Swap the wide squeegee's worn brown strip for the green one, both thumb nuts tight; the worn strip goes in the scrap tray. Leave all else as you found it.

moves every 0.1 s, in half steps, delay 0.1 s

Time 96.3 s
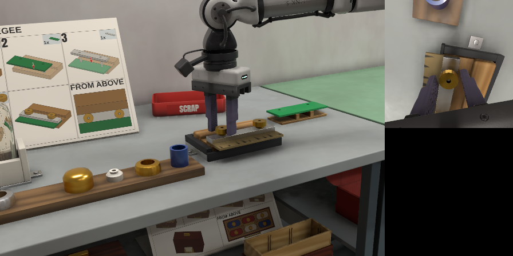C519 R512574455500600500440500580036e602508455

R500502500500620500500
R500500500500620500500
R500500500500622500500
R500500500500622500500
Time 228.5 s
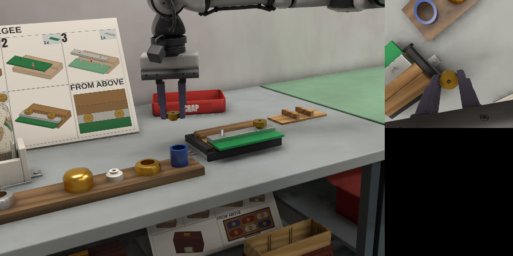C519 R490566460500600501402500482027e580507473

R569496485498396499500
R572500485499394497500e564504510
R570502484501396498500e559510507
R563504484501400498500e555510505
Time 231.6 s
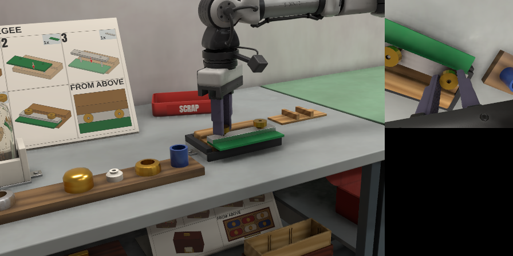C519 R512574455500600500445500417027e600512476

R500500500500622500500e498510499
R500500500500622500500
R502500501500622500500
R502500501500620500500
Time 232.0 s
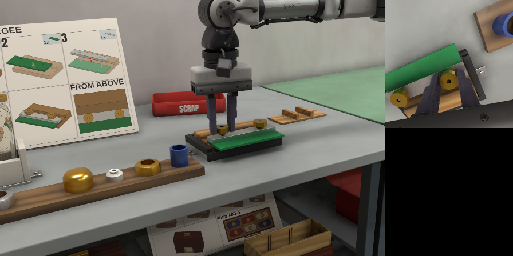C519 R512574455500600500401500486027e600514476

R502500501500620500500e503514499
R500500500500622500500
R500500500500622500500
R500500500500622500500
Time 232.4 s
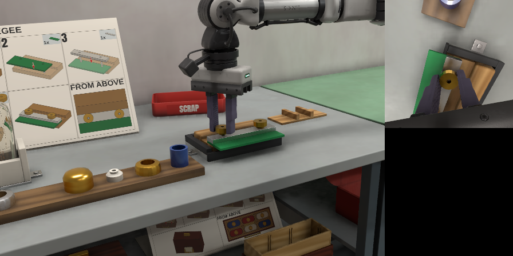C519 R512574455500600500423500563027e600516475

R502500501500622500500
R502500501500622500500e501518498
R502500501502622501500
R500500500502622501500
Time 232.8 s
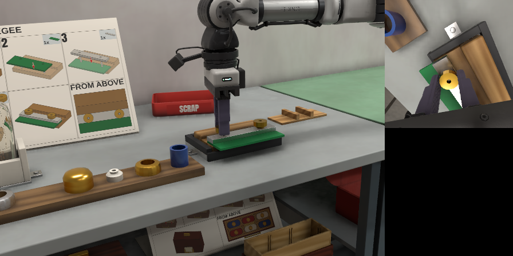C519 R512574455500600500506500600027e600519475

R500500500500622500500
R500500500499622502500
R502500501501622503500
R502500501502622501500e504520498
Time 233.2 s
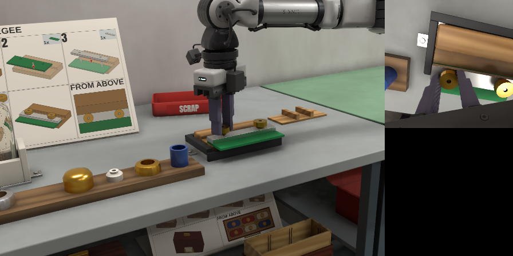C519 R512574455500600500571500570027e600520475

R500500500500622500500
R500500500500622500500
R500500500499622502500
R500500500499622502500
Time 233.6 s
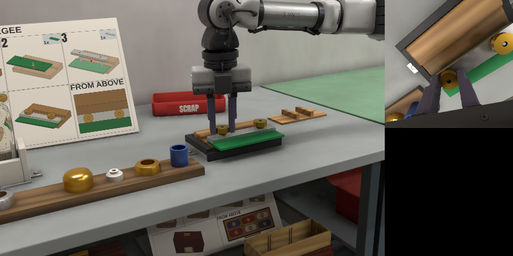C519 R512574455500600500599500483027e599524474

R500502500499614502510
R500502500500576500500e499516497
hold
R500500500
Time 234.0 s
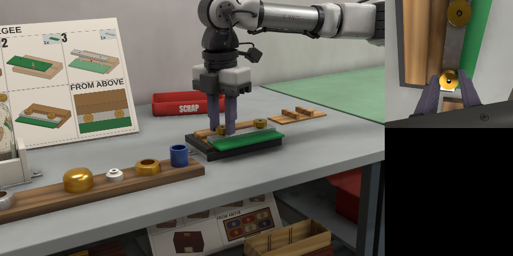C519 R512574455501600500569500427037e599527474

hold
hold
hold
R500500500500454500500
R500500500500408500500
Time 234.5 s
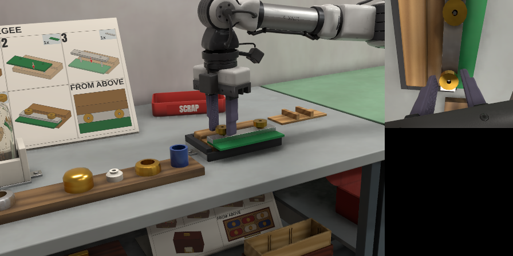C519 R512574455500600500570500428037e599527474

R500500500500380500500
R500500500500380500500e505486503
R500500500500378500500
R500500500500378500500
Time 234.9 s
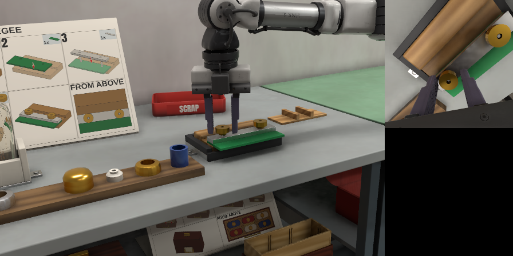C519 R512574455500600500599500510037e600523475

R500500500500378500500
R500500500500378500500
R500500500500378500500e497488501
R500500500500378500500
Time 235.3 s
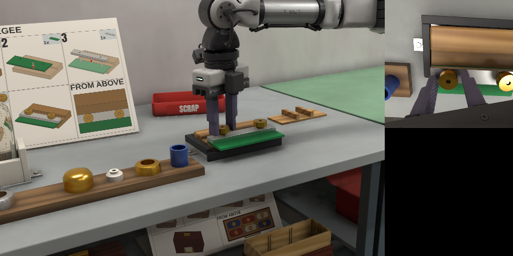C519 R512574455500600500567500574037e600520475

R500500500500378500500
R500498500500378500500
R498498499500380500500e497490501
R500500500500380500500
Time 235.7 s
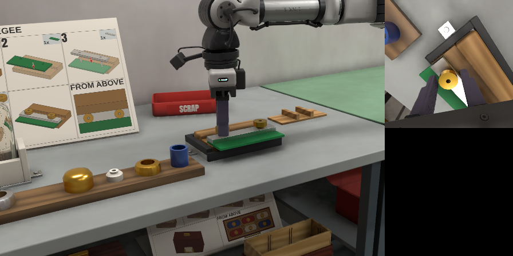C519 R512574455500600500489500599037e600517475

R500502500500378500500
R500500500501378498500
R500498500501378498500e497492501
R500500500500378500500
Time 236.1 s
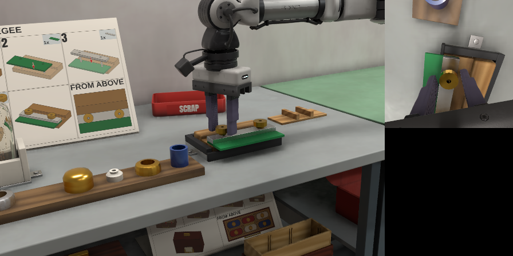C519 R512574455500600500413500550037e599514476

R500500500500378500500
R500500500500378500500
R500500500500378500500
R500500500500380500500e500496500
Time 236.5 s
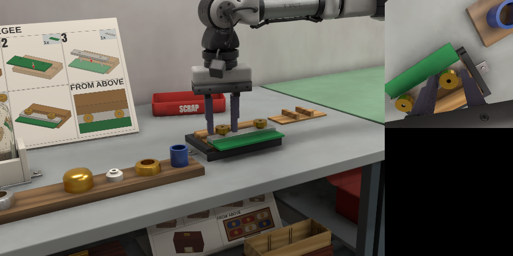C519 R512574455500600500402500479037e600513476

R500500500500380500500
R500500500501378498500
R500500500501378498500
R500500500501386498500e496498500
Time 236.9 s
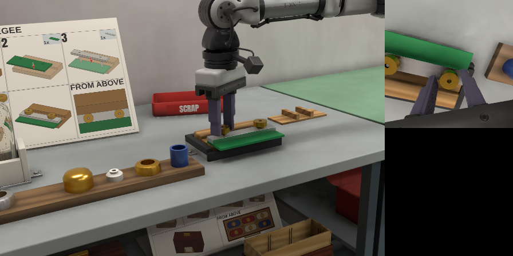C519 R512574455500600500450500413037e600512476

R500500500500424500500
hold
hold
R500500500500500500479
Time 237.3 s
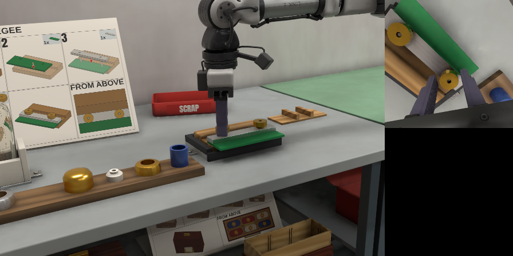C519 R512574455500600500492500400037e600511476

hold
hold
hold
R500500500500508500500
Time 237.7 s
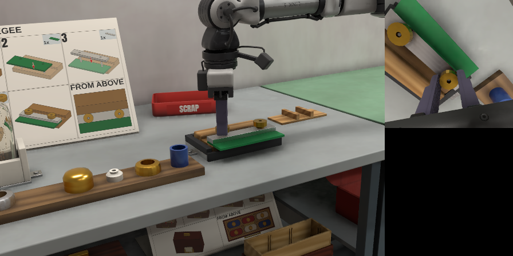C519 R512574455500600500492500400026e600511476

R500500500500546500500
R500500500500590500500
R500500500500616500500
R500500500500622500500
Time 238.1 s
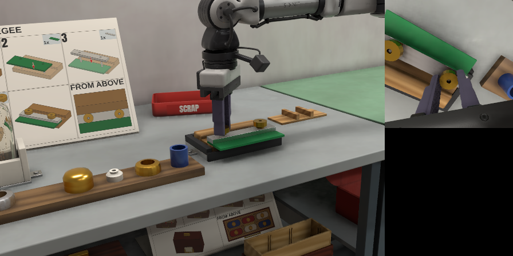C519 R512574455500600500454500411026e600511476

R500500500500622500500e498512499
R500500500499622502500
R500500500499622502500
R500500500500622500500
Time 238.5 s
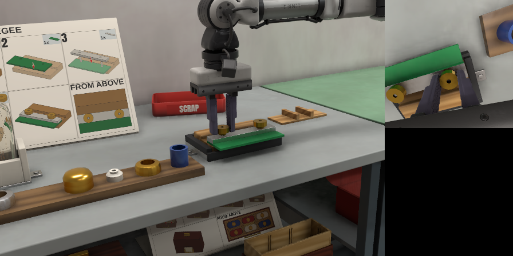C519 R512574455500600500403500475026e600513476

R500500500499622502500
R500500500501622503500e503514499
R500500500502622501500
R500500500500622500500
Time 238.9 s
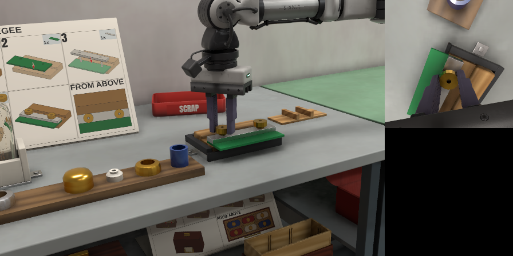C519 R512574455500600500417500555026e600514475

R500500500500622500500
R500500500500622500500e503512499
R500500500502622501500
R500500500502622501500
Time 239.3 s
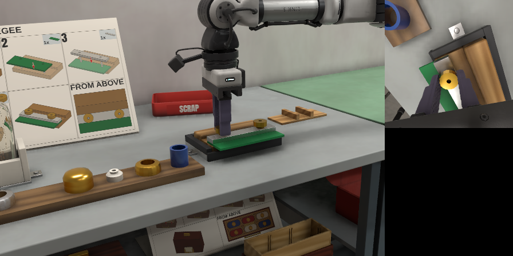C519 R512574455500600500486500599026e600516475

R500500500502622501500e503512499
R500500500500620500500
R500500500500620500500
R500500500500622500500e501518498
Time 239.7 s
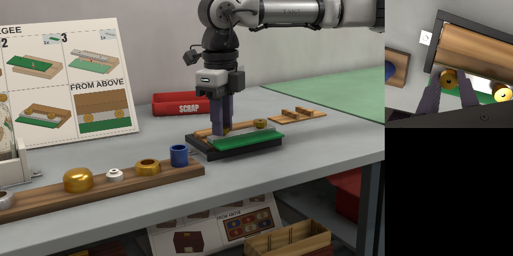C519 R512574455500600500564500577026e600519475

R500500500502622501500
R502500501500622500500
R502500501500622500500
R500500500500622500500e498520496
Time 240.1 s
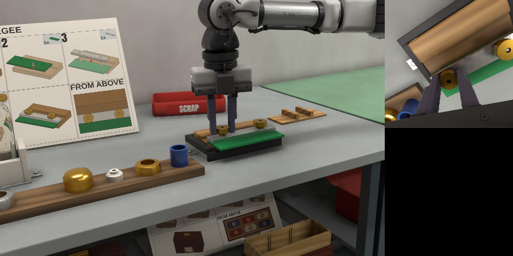C519 R512574455500600500600500494026e600523475

R500500500500622500500
R500500500500614500511
R500500500500576500500
hold
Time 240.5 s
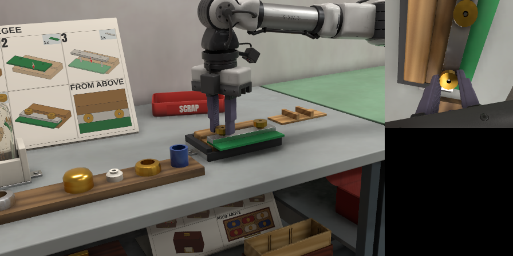C519 R512574455500600500573500432026e599526474

R502500501500506500500
hold
R500500500
hold
hold
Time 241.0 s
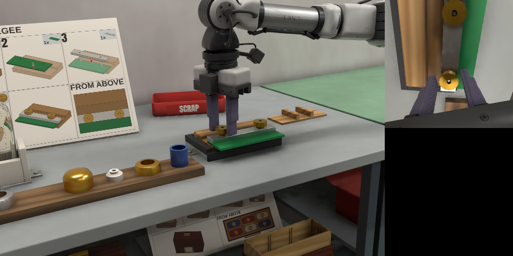C519 R512574455500600500568500427037e599526474

hold
R500500500500454500500
R500500500500406500500
R500500500500380500500e505488503
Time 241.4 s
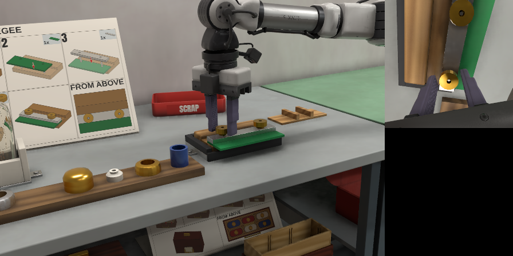C519 R512574455500600500581500441037e599526474

R500500500500378500500
R500500500500378500500
R500500500500378500500
R500500500500380500500
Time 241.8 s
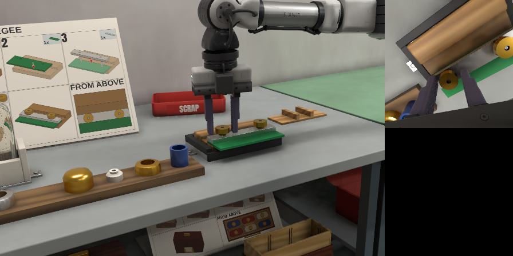C519 R512574455500600500595500531037e600521475

R500500500500380500500
R500498500500378500500e502492501
R500500500500378500500
R500500500500378500500
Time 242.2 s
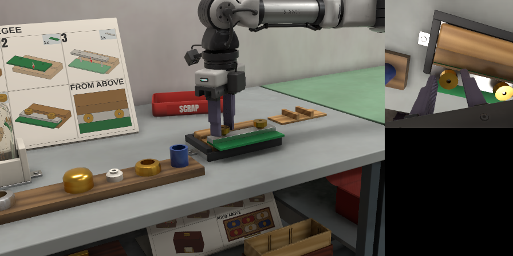C519 R512574455500600500550500587037e600519475

R500500500500378500500
R500498500500378500500
R500500500500378500500
R500500500500378500500e502492501
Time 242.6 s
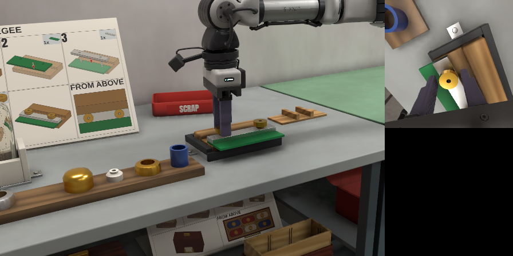C519 R512574455500600500459500591037e600516475

R500500500500378500500
R500500500500378500500
R500500500500378500500
R500500500500380500500e500496500
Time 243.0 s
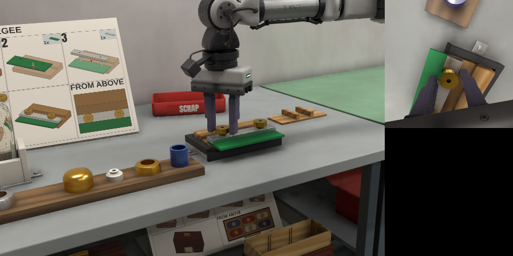C519 R512574455500600500405500531037e600514476

R500500500501380498500
R500500500501378498500
R500500500500378500500
R500500500500378500500e500496500
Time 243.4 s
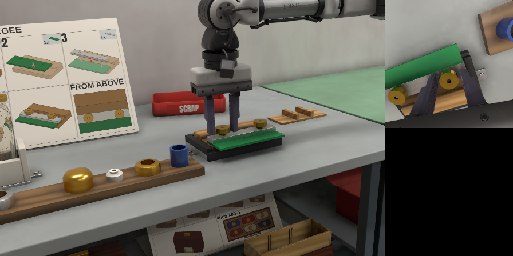C519 R512574455500600500413500450037e600512476

R500500500500378500500
R500500500500378500500
R500500500500386500500
R500500500501426498500
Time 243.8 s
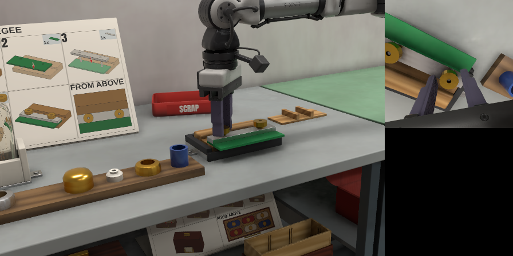C519 R512574455500600500478500403037e600511476

R500500500501468498500
R500500500500494500500
R500500500500500500479
hold
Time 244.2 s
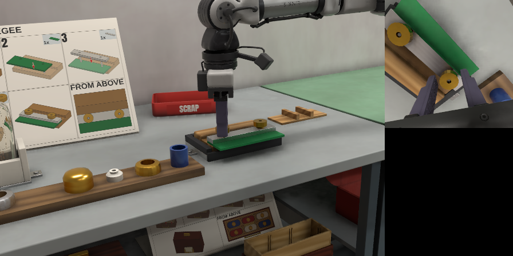C519 R512574455500600500492500400037e600510476

hold
hold
R500500500500508500500
R500500500500546500500e504512500
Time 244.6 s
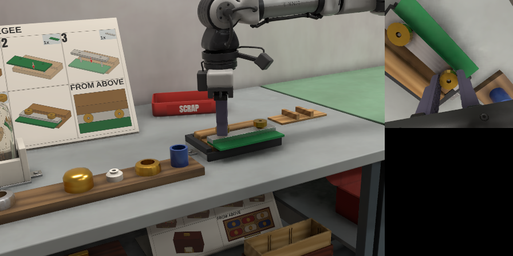C519 R512574455500600500490500400026e599510476

R500500500499590502500
R500500500499616502500
R500500500499622502500
R500500500500622500500
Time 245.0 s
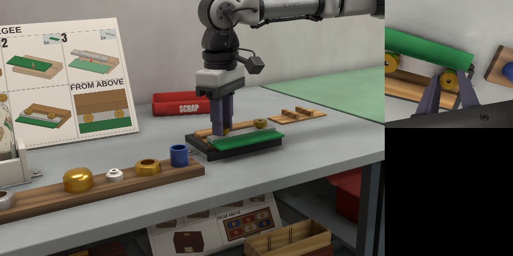C519 R512574455500600500436500423026e600512476

R500500500499622502500
R500500500499622502500e503514499
R500500500499622502500
R500500500499622502500
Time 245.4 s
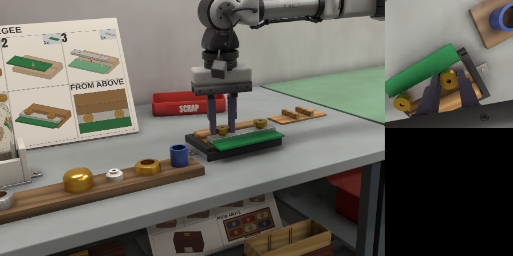C519 R512574455500600500400500496026e600513476

R500500500499622502500
R500500500499622502500
R500500500502622501500e503516499
R499500502502622501500
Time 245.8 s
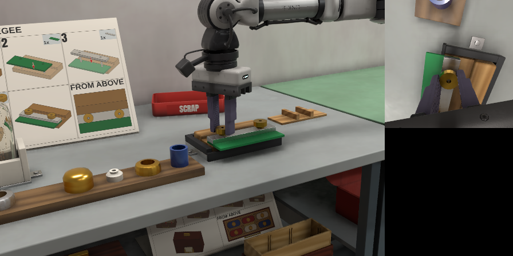C519 R512574455500600500430500572026e600514475

R499500502502622501500
R500500500500622500500
R500500500500622500500
R500500500502622501500
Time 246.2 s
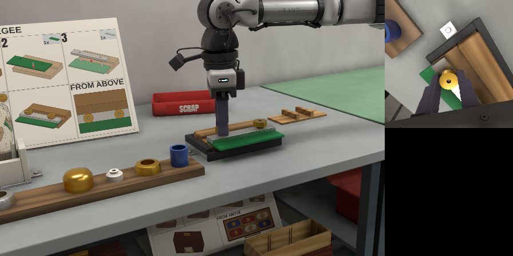C519 R512574455500600500507500600026e600517475

R500500500502620501500e501516498
R502500501502620501500
R502500501500622500500
R500500500500622500500
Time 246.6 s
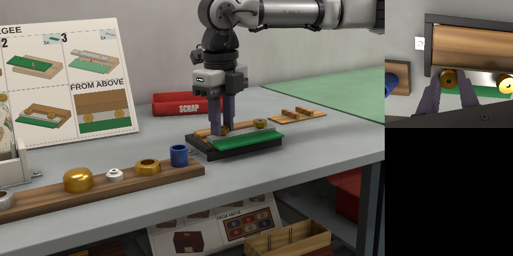C519 R512574455500600500578500562026e600520475

R500500500500622500500e499520497
R500500500500622500500
R500500500500622500500
R500500500500622500500
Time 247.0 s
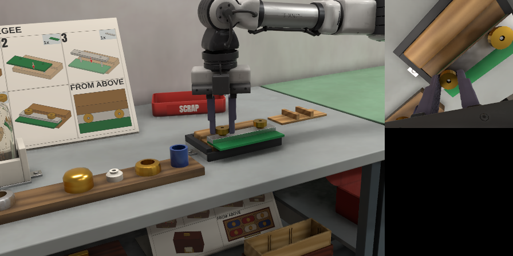C519 R512574455500600500596500473026e599524474

R500500500500614500511
R500500500500576500500
hold
R500500500500506500500
